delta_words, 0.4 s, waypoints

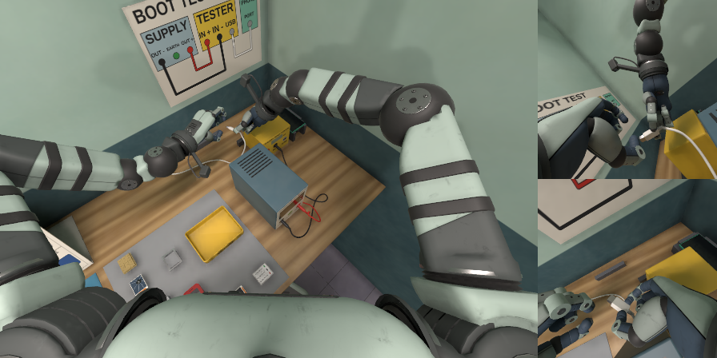R -101 496 443, -75 50 -43, 1 66 75, 5, tips 15 26 90, 15 49 92, 5 38 53, -8 36 47. L -126 460 435, 43 69 58, -30 72 -63, 15, tips 14 -20 91, 14 -59 91, 5 -36 63, -9 -34 55. Base. Head 1 60. Camera 1469, 0 87 50, 100 0 0

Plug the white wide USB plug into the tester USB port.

R right 47 near 1 tipaway 4 cw 7 tipright 2 close 5t501509496i502490494m500500501r500499501 L right 28 up 4 away 15 tipnear 3 cw 9 tipleft 7 open 1t500500500i500499500m501500500r500500500 B500500500 E500500
